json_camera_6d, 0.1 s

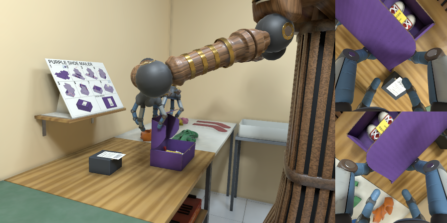R -10 29 1440, -18 98 -1, -92 -17 35, 94, tips 0 -57 179, 57 0 179, 0 57 179, -57 0 179. L -94 60 1228, -2 93 37, 92 16 -35, 94, tips 0 57 179, 57 0 179, 0 -57 178, -57 0 179. Base. Camera 471, 3 -99 -16
{"right": {"position": [-0.010, 0.029, 1.440], "rotation": [-0.342, -0.069, -0.937, -0.922, -0.165, 0.349], "gripper": 0.094, "thumb": [0.000, -0.057, 0.179], "index": [0.057, 0.000, 0.179], "middle": [0.000, 0.057, 0.179], "ring": [-0.057, 0.000, 0.179]}, "left": {"position": [-0.094, 0.060, 1.228], "rotation": [0.385, -0.332, 0.861, 0.923, 0.162, -0.350], "gripper": 0.094, "thumb": [0.000, 0.057, 0.179], "index": [0.057, 0.000, 0.179], "middle": [0.000, -0.057, 0.178], "ring": [-0.057, 0.000, 0.179]}, "base": [0.000, 0.000, 0.000]}

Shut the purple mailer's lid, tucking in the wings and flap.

{"right": {"position": [0.004, 0.033, 1.435], "rotation": [-0.327, -0.065, -0.943, -0.911, -0.242, 0.333], "gripper": 0.094, "thumb": [0.000, -0.057, 0.179], "index": [0.057, 0.000, 0.179], "middle": [0.000, 0.057, 0.179], "ring": [-0.057, -0.001, 0.179]}, "left": {"position": [-0.081, 0.064, 1.224], "rotation": [0.400, -0.329, 0.856, 0.912, 0.239, -0.334], "gripper": 0.094, "thumb": [0.000, 0.057, 0.179], "index": [0.057, 0.000, 0.179], "middle": [0.000, -0.057, 0.178], "ring": [-0.057, 0.000, 0.179]}, "base": [0.000, 0.000, 0.000]}
